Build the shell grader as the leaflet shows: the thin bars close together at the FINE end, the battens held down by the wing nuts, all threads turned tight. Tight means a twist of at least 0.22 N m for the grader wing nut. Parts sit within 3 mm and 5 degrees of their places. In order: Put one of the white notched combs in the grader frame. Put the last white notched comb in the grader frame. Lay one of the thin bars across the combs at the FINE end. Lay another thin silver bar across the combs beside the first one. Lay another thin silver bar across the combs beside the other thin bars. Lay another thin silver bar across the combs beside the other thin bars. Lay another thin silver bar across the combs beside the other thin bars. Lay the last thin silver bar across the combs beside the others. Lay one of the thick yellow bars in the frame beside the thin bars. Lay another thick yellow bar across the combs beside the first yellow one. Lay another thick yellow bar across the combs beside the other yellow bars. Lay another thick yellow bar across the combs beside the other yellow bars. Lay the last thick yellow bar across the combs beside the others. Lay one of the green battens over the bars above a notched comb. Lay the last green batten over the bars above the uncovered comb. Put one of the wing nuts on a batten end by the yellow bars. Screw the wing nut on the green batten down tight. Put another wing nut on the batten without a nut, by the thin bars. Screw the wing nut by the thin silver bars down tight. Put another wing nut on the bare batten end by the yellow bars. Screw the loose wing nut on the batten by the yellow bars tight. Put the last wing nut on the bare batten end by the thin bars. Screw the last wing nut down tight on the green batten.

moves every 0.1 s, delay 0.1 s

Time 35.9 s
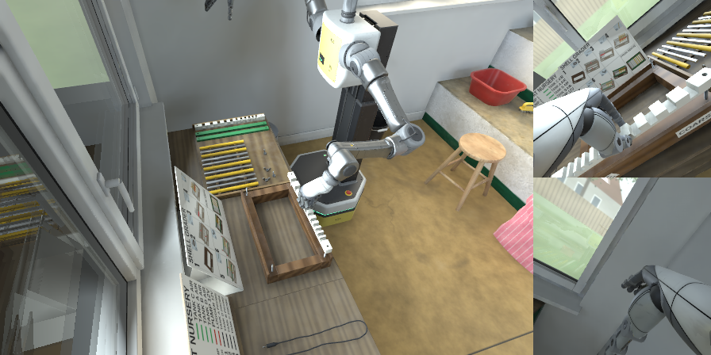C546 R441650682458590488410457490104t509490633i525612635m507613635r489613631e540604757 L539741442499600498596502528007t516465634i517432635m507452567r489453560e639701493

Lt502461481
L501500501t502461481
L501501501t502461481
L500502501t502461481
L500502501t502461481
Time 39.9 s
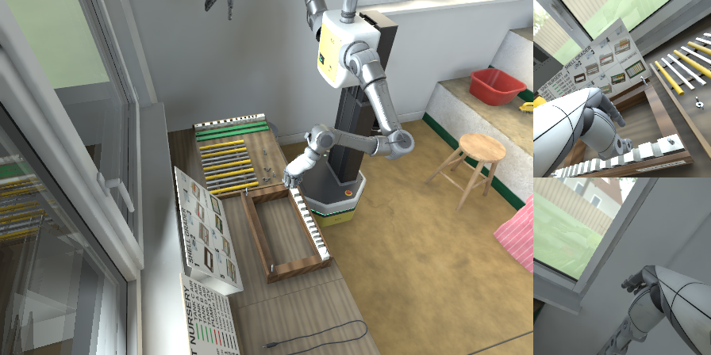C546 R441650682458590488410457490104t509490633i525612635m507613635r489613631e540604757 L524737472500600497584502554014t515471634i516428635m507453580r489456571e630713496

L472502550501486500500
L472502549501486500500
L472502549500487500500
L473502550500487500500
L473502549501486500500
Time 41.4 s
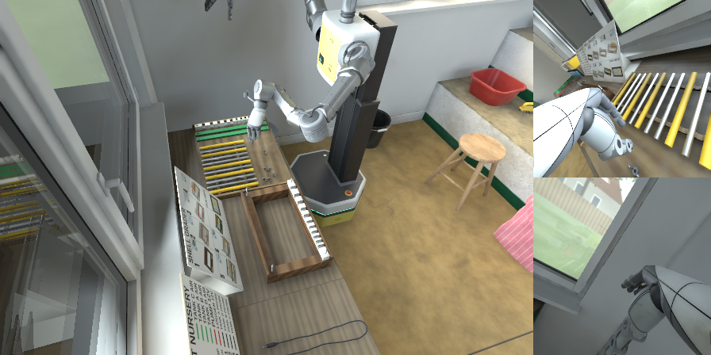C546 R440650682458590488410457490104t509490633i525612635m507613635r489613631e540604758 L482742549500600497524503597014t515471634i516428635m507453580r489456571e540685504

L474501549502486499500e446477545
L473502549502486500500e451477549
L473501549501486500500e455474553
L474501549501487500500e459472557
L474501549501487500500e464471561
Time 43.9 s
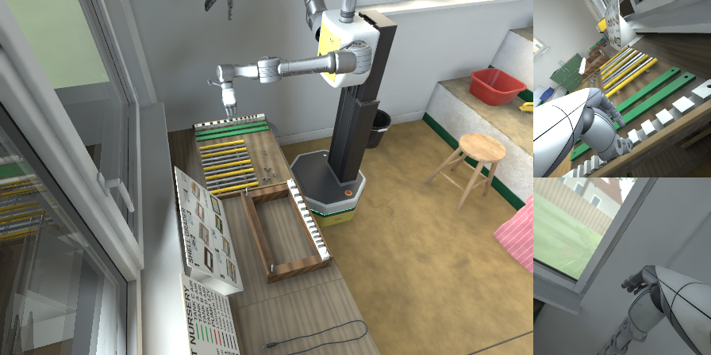C546 R441650682458590488410457490104t509490633i525612635m507613635r489613631e540604758 L450758610500600499474501596014t515471634i516428635m507453580r489456571e506675582

hold
L502503500
L502508500
L502510499
L502508498
L503504496
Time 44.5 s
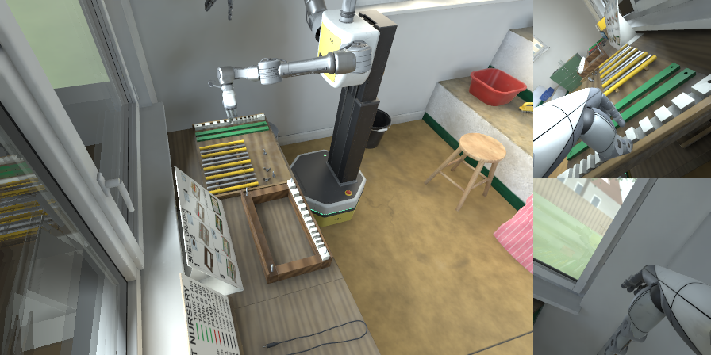C546 R441650682458590488410457490104t509490633i525612635m507613635r489613631e540604758 L450761610500600499474501596014t515471634i516428635m507453580r489456571e507677583

L504501493
L504500490
L504499490
L504497492
L502494494
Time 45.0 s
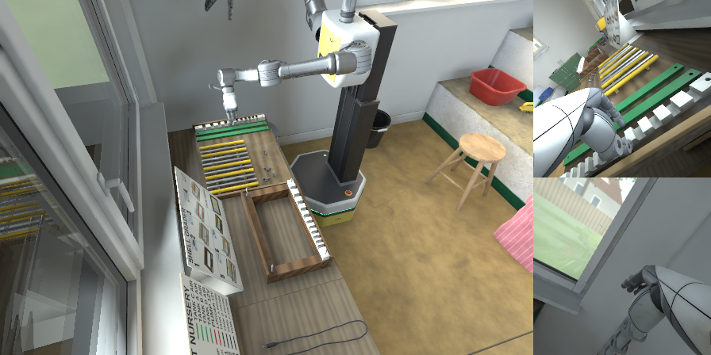C546 R441650682458590488410457490104t509490633i525612635m507613635r489613631e540604757 L451762606500600500474500596015t515472634i516428635m507453580r489456571e506677578

L499492499
L498492504501501500500t500499500
L499495504
hold
hold
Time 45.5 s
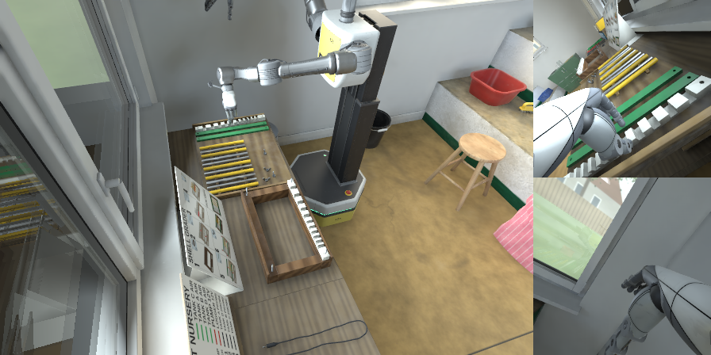C546 R441650683458590488410457490104t509490633i525612635m507613635r489613631e540604758 L450759607500600500475500597014t515471634i516428635m507453580r489456571e506676578

hold
L500500499500498500500t500502500i500499500
L498503499500497500500
L498506499500497500500
L499508498
L500508499500499501500
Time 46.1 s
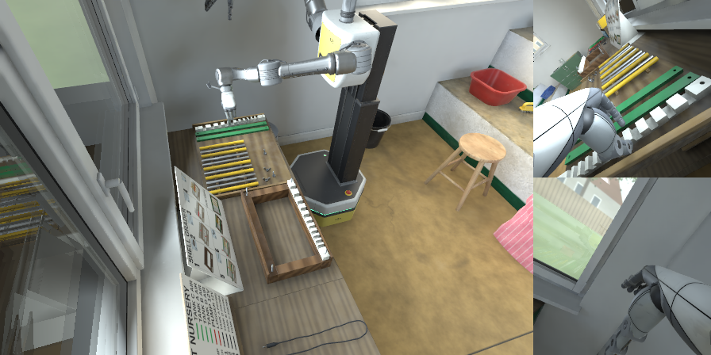C546 R441650683458590488410457490104t509490633i525612635m507613635r489613631e540604758 L449761607501600500471500596016t515472634i517427635m507453581r489456571e507679581

L501507499
L502504499
L502501499500500500500
hold
Lt500499500i499501500
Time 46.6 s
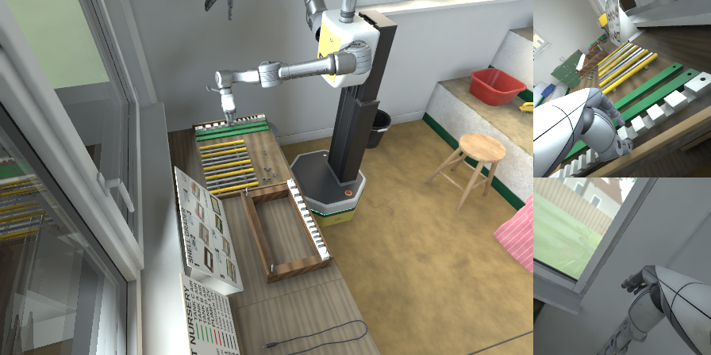C546 R441650682458590488410457490104t509490633i525612635m507613635r489613631e540604758 L449764606500600500470500595015t515472634i517427635m507453581r489456571e507680582

Lt501496500i500504500
Li500505500
Lt500496500i500505500
Lt500501500i500505500
Lt500493498i501508498m500500499
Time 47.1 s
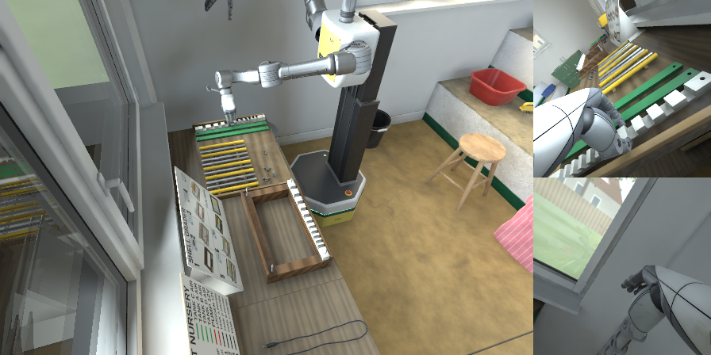C546 R441650682458590488410457490104t509490633i525612635m507613635r489613631e540604758 L449764606500600500470500595011t515470634i516432636m507453580r489456571e507680582

Lt502476492i504523491m500500497r500500498
Lt505461483i507535482m500500496r500500497
Lt505459481i508537480r500500497
Lt505458480i508538479m500500497r500500497
Lt505459480m500500497r500500497
Lt505459480m500500497r500500497
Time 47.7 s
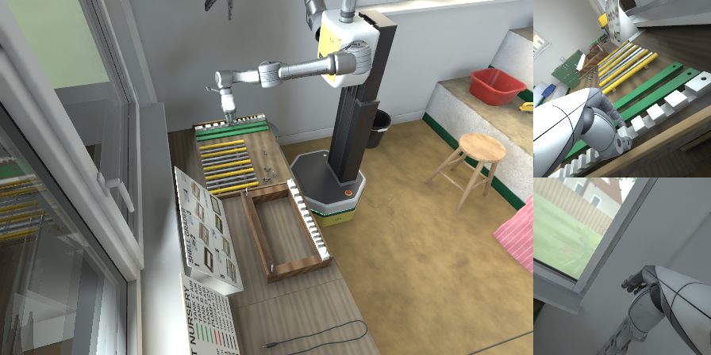C546 R441650682458590488410457490104t509490633i525612635m507613635r489613631e540604758 L449764606500600500470500595007t516467634i517434635m507453575r489456566e507680582

Lt505459480m500500497r500499497
L501498499t505459480m500500497r500499497
L501493499t505459480m500500497r500499497e499495503
L502487499t505459480m500500497e498490499
L503478498t505459480m500500497r500499498e497485494
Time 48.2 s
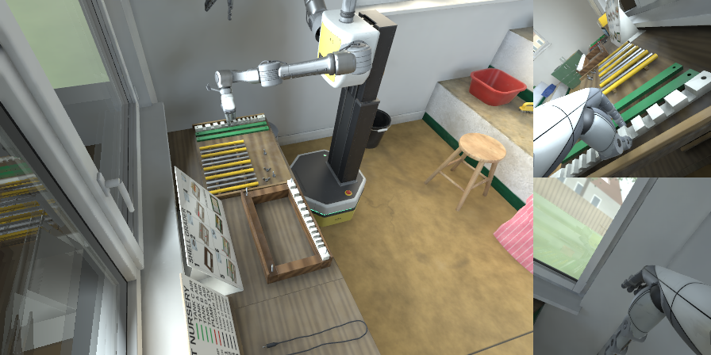C546 R440650682458590488410457490104t509490633i525612635m507613635r489613631e540604758 L449763606500600500470500595007t516467634i517434635m507453571r489455562e507679582

L503471495t505459480m500499498
L503461492t505459480m500499498r500499499
L504455489t505459480e495465485
L504454489t505459480r500499500e497458488
Re499498498 L504458490t505459480e499460493
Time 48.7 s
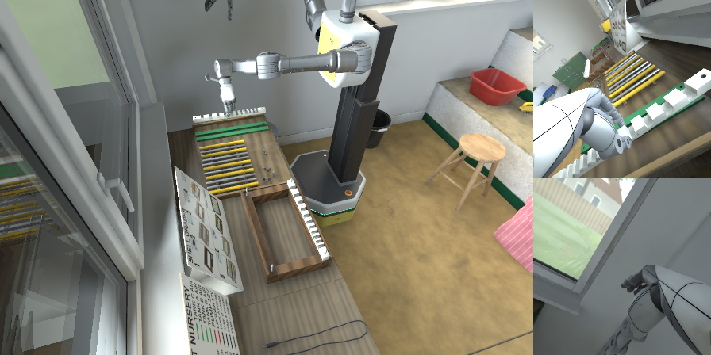C546 R440650682458590488410457490104t509490633i525612635m507613635r489613631e540604758 L450743602499600500470500596008t516467634i517434635m507452568r489454560e504661572

L504469493t505459480e500470498
L503481495t505459480e500482502
L502490497t505459480e500491504
Lt505459480e500499503
Lt505459480
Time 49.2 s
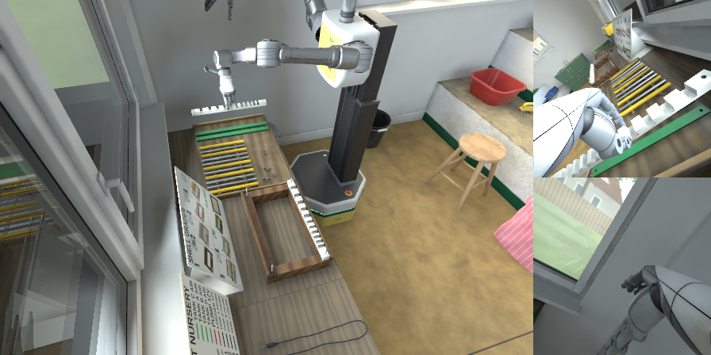C546 R440650682458590488410457490104t509490633i525612635m507613635r489613631e540604757 L450734600500600500470500595008t516467634i517434635m507452568r489453560e505651571

Lt505459480
Lt505459480 B500501500
Lt505459480 B502508500
Lt505459480 B505522500
Lt505459480 B508536500
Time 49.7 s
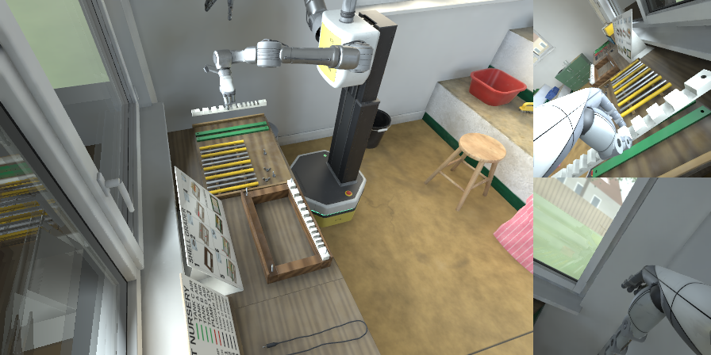C546 R441650680458590488410457490104t509490633i525612635m507613635r489613631e540603753 L450733598500600499470501595008t516467634i517434635m507452568r489453560e505651566

Lt505459480 B511547500
Lt505459480 B513554500
Lt505459480 B513557500
Lt505459480 B511553500
Lt505460480 B510544500
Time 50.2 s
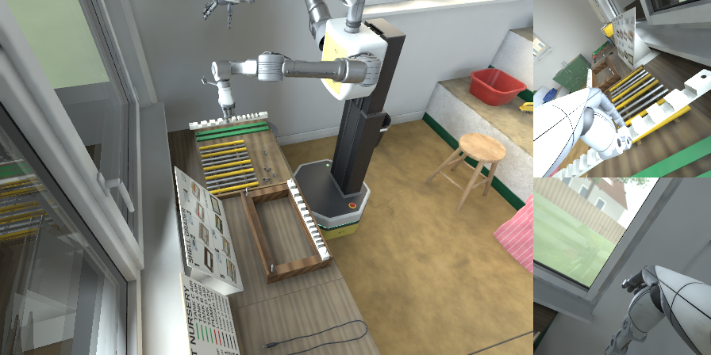C546 R442650649458590489410457490104t509490633i525612635m507613635r489613631e542604725 L452734567500600501470499595008t516467634i517434635m507452568r489453560e506651538

Lt505460480 B507531500
Lt505460480 B504516500
Lt505460481
Lt505460481
Lt505460481
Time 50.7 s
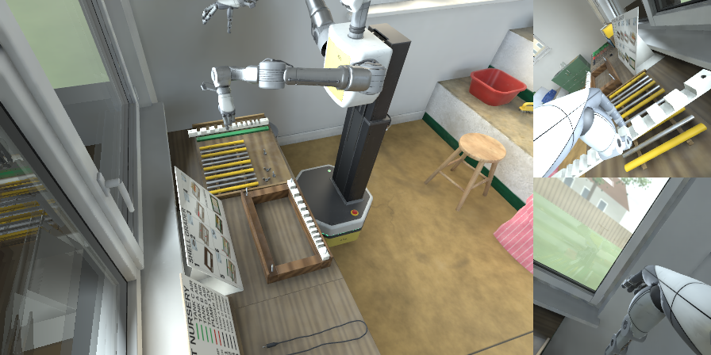C546 R443650641458590488410457490104t509490633i525612635m507613635r489613631e542604717 L452734559500600500470500595008t516466634i517433635m507452568r489453560e507651530

Lt505460481
Lt505460481
Lt505460481
Lt505460481
Lt505460481
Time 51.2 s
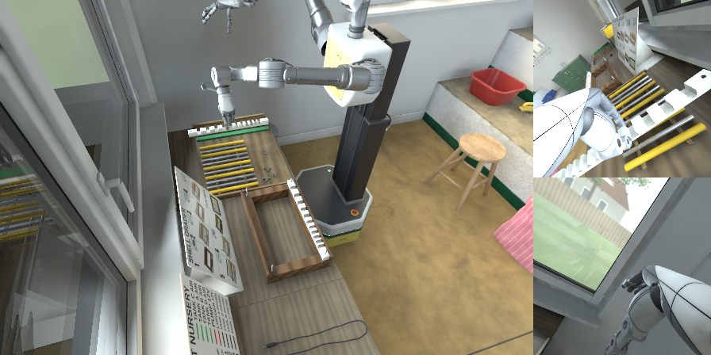C546 R443650641458590488410457490104t509490633i525612635m507613635r489613631e542604717 L452734559500600500470500595008t516467634i517433635m507452568r489453560e507651530

Lt505460481
Lt505460481
L502499497500501500500t505460481
L504499491500503500500t505460481
L507498483500506500500t505460481
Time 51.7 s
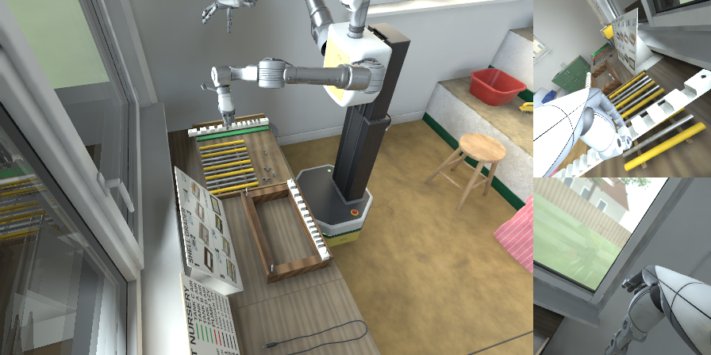C546 R443650642458590488410457490104t509490633i525612635m507613635r489613631e542604717 L453734558500600500472500596008t516467634i517433635m507452568r489453560e507651528

L512498471500510500500t505460481
L515498460500514499500t505460481
L517498451500517499500t505460481
L518498448500518499500t505460481e517485450
L519498447500519499500t505460481e521485450
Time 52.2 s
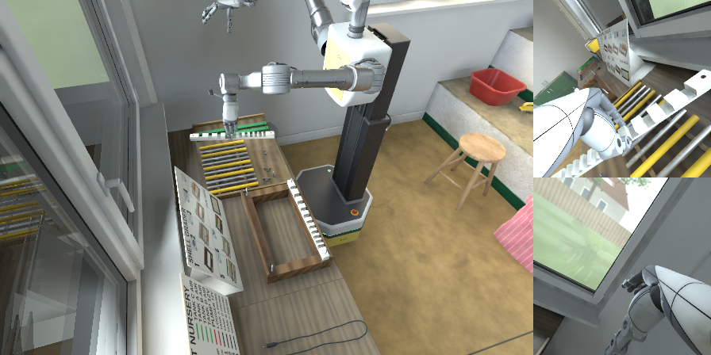C546 R443650641458590488410457490104t509490633i525612635m507613635r489613631e542604717 L459734537501600500498500600008t516466634i517433635m507452568r489453560e512643505

L519497448500519499500t505460481e524486452
L519497448499519499500t505460481e528488452
L518498448499518499500t505460481e530490455
L519499447500518499500t505460481e535492454
L519498447500519499500t505460481e538494456
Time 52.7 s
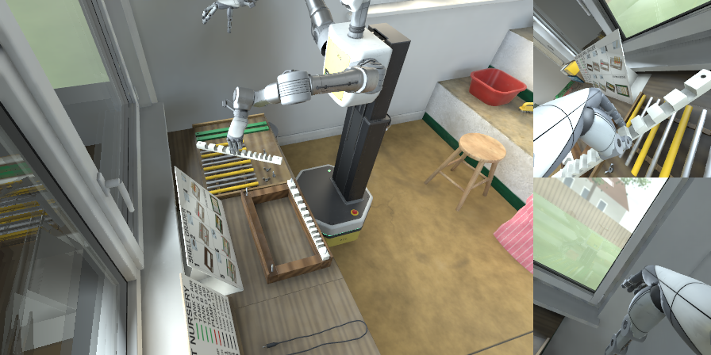C546 R443650642458590488410457490104t509490633i525612635m507613635r489613631e542604717 L468733509503600498533501594008t516466634i517433635m507452568r489453560e527636478

L519498447500519499500t505460481e542495457
L519498448500518500500t504460481e545495460
L519498448500519500500t504460481e548499462
L519498448500519499500t504460481e550499466
L518499447500519500500t504460481e550499471
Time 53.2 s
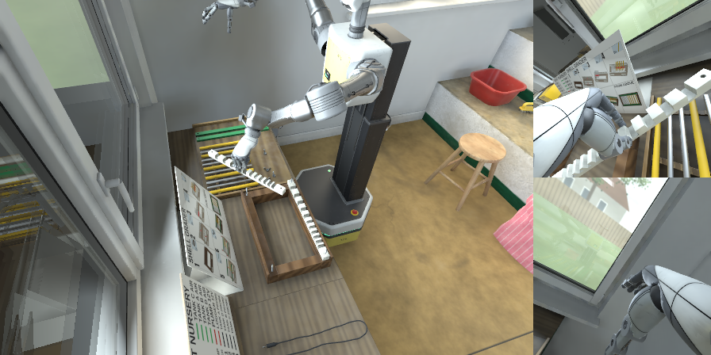C546 R443650641458590488410457490104t509490633i525612635m507613635r489613631e542604717 L476733481504600496564500577008t516467634i517433635m507452568r489453560e552634456

L518498446500519500500t504460481e552499474
L518498447500518500500t504460481e552507476
L518498447500518500500t504460481e550510480
L518498447500519500500t504460481e545504486
L518498447500519500500t504460481e538502491
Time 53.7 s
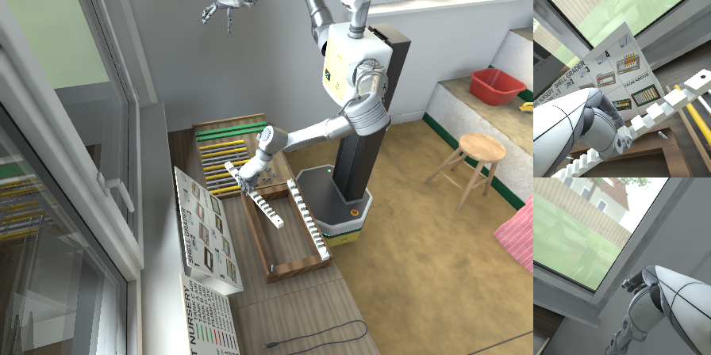C546 R443650641458590488410457490104t509490633i525612635m507613635r489613631e542604717 L485733452503600495587500550008t516467634i517433635m507452568r489453560e578636444

L517499450500517500500t504460481e533504493
L514501456500515500500t504460481e522503496
L510505468499510501500t504460481
L507510480499505501500t504460481
L505512489500502500500t504460481
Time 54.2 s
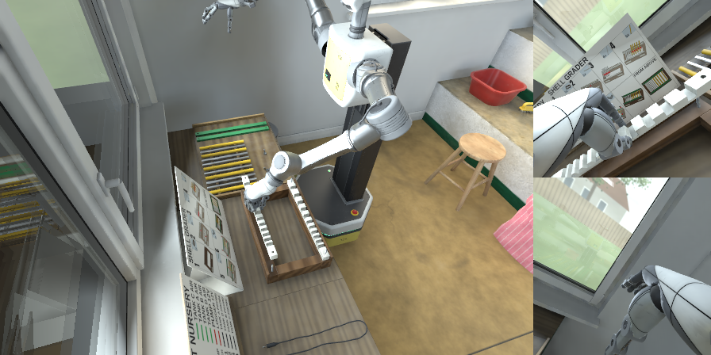C546 R443650641458590488410457490104t509490633i525612635m507613635r489613631e542604717 L490736432502600494596500528008t516467634i517433635m507452568r489453560e589638441

L503511494t504460481
Lt504460481
Lt504460481
Lt504460481
L501498501t504460481
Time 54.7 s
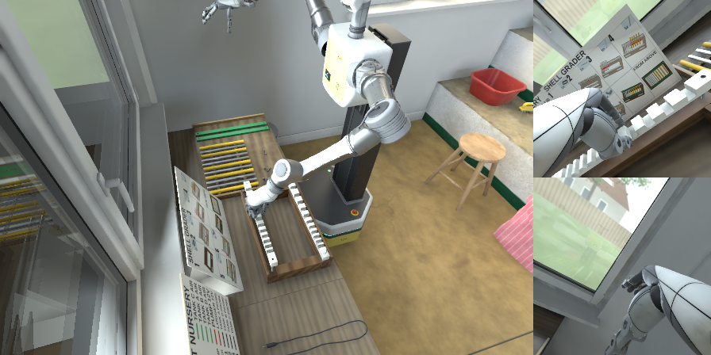C546 R443650641458590488410457490104t509490633i525612635m507613635r489613631e542604717 L491739430503600494596499528008t516467634i517433635m507452568r489453560e589639441

Lt504460481
Lt504460481
L500498501t504460481
Lt504460481
L500498502t504460481
Lt504460481
Lt504460481
Lt504460481
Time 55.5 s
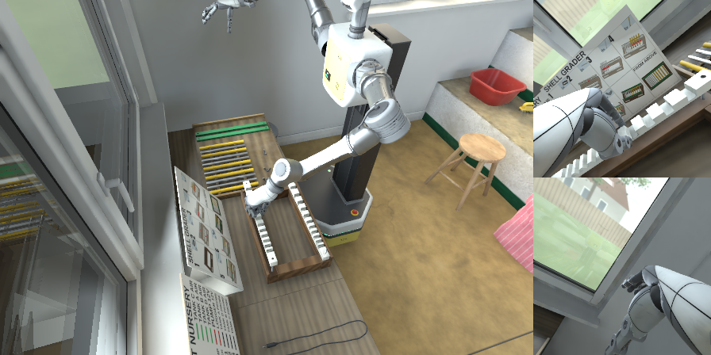C546 R443650641458590488410457490104t509490633i525612635m507613635r489613631e542604717 L491739430503600494596499528008t516467634i517433635m507452568r489453560e588639441

L500499500500500502500t504460481
L500500499501500504500t504460481
L501501499t504460481
L501500500t504460481
L501500501t504460481
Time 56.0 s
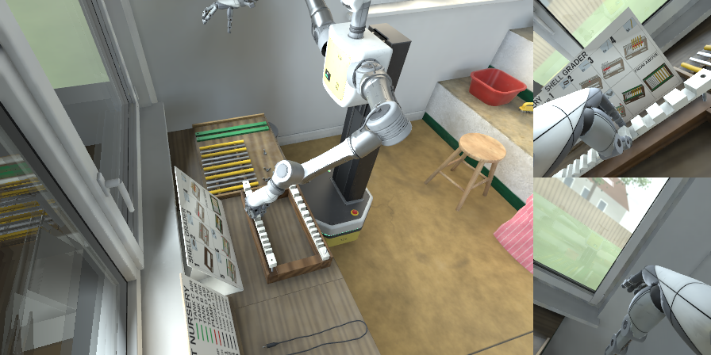C546 R443650641458590488410457490104t509490633i525612635m507613635r489613631e542604717 L490739430499600495596502528008t516467634i517433635m507452568r489453560e590641440

L501501501t504460481
L501501501t504460481
L501501501t504460481
L501501501t504460481
Lt504460481
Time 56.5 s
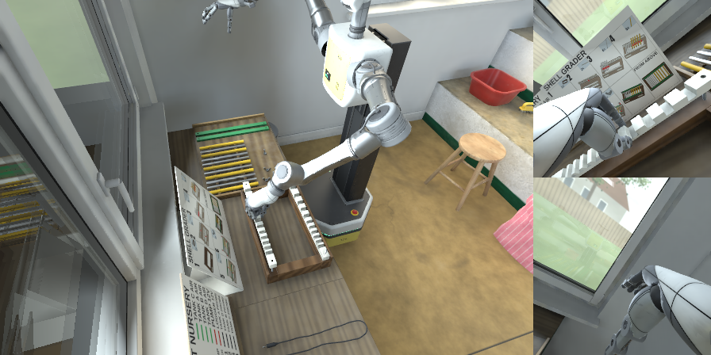C546 R443650641458590488410457490104t509490633i525612635m507613635r489613631e542604717 L490741430499600495596502528008t516467634i517433635m507452568r489453560e589642440

L501500501t504460481
L501500501t504460481
L501500501t504460481
L501501501t504460481
L501502501t504460481
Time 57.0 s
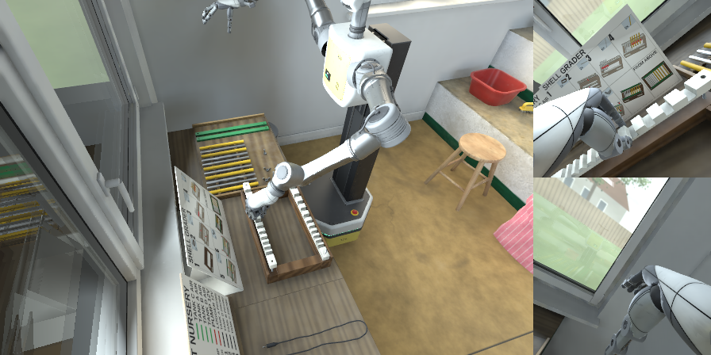C546 R443650641458590488410457490104t509490633i525612635m507613635r489613631e542604717 L490742430499600495596502528008t516467634i517433635m507452568r489453560e589643440

L501503501t504460481
Lt504460481
Lt504460481
Lt504460481
Lt504460481
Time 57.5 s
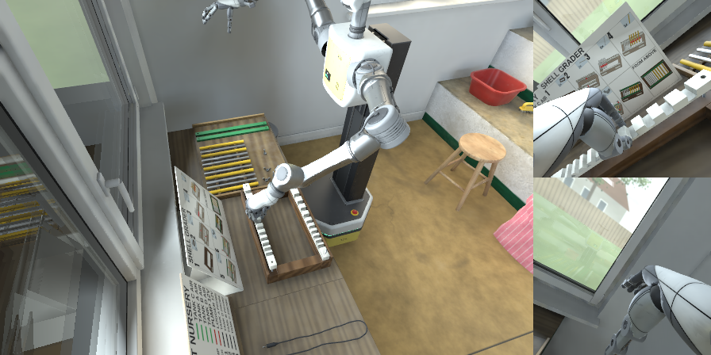C546 R443650641458590488410457490104t509490633i525612635m507613635r489613631e542604717 L490743430499600495596502528008t516467634i517433635m507452568r489453560e589644440

Lt504460481
L501501501t504460481
L501504501t504460481
L500506501t504460481
L500507501t504460481
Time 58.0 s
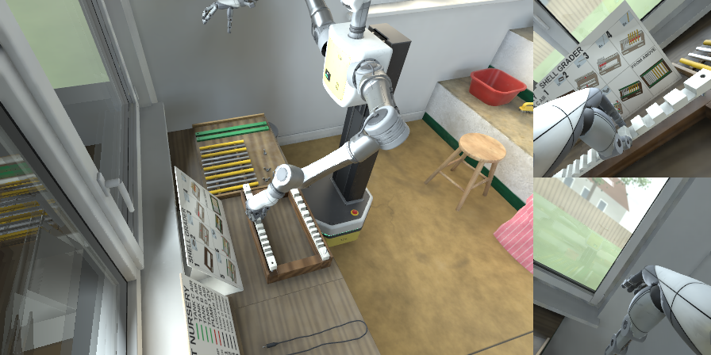C546 R443650641458590488410457490104t509490633i525612635m507613635r489613631e542604717 L490745430499600495596502528008t516467634i517433635m507452568r489453560e589645440

L501508501t504460481
L501507501500500501500t504460481
L501507501t504460481
L501507501t503464485i507536482
L501504501t501483495i503517494
